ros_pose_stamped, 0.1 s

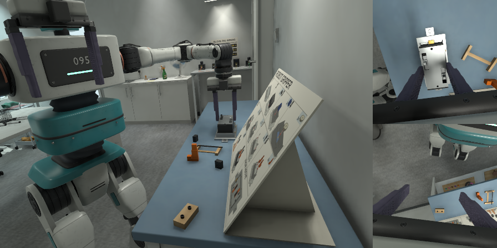R 300 -115 302, 0 0 -100, 0 100 0, 128. L 367 434 68, 0 0 -100, 91 42 0, 57. Base. Camera 811 -336 351, -62 72 -32, 78 62 -10
right_pose: {position: {x: 0.2999, y: -0.1147, z: 0.3016}, orientation: {x: 0.000, y: -1.000, z: 0.000, w: 0.000}}
right_gripper: {position: 0.1280}
left_pose: {position: {x: 0.3674, y: 0.4345, z: 0.0681}, orientation: {x: -0.537, y: -0.843, z: -0.002, w: 0.001}}
left_gripper: {position: 0.0573}
base: {forward: 0.0000, left: 0.0000, turn_left: 0.000}

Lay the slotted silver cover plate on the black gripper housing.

right_pose: {position: {x: 0.3000, y: -0.1146, z: 0.3017}, orientation: {x: 0.000, y: -1.000, z: 0.000, w: 0.000}}
left_pose: {position: {x: 0.3675, y: 0.4344, z: 0.0671}, orientation: {x: -0.537, y: -0.844, z: -0.003, w: 0.001}}
left_gripper: {position: 0.0703}
base: {forward: -0.0001, left: 0.0000, turn_left: 0.000}
